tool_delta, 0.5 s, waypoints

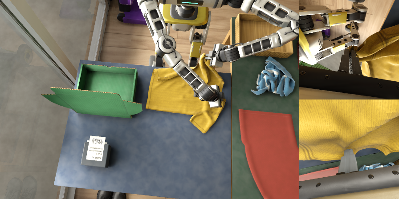R 377 1202 371, 55 83 10, -6 -8 99, 0. L 312 1137 592, -29 87 39, -21 34 -92, 4. Base. Camera 1220, 0 96 29, 100 0 0

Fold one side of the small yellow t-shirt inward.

R502499503500500500500 L518492532510500500498 B500500500
